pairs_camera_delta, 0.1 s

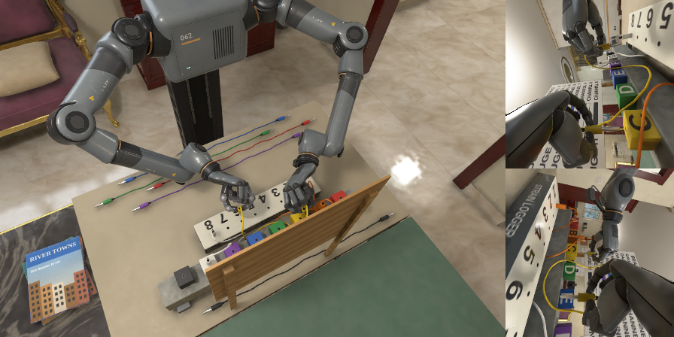R -36 127 977, 21 97 -12, 93 -24 -30, 1, tips 16 33 107, 25 55 109, 6 45 63, -14 43 57. L 146 125 943, 30 95 -12, 79 -18 59, 1, tips 16 -32 108, 25 -54 109, 6 -46 63, -14 -43 55. Base. Camera 1896, 3 -52 -86

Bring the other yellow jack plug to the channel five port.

R: grip=-1 thumb thumb_x=+5 thumb_y=+13 thumb_z=-6 index index_x=-1 index_y=-12 index_z=-8 middle middle_x=+0 middle_y=+0 middle_z=+0 ring ring_x=+0 ring_y=+0 ring_z=+0 | L: position x=+0 y=+0 z=+0 rotation rx=-0.3 ry=+0.0 rz=-0.6 grip=-1 thumb thumb_x=+5 thumb_y=-13 thumb_z=-6 index index_x=-1 index_y=+12 index_z=-8 middle middle_x=+0 middle_y=+0 middle_z=+0 ring ring_x=+0 ring_y=+0 ring_z=+0 | base forward=+0 left=+0 turn_left=+0.0
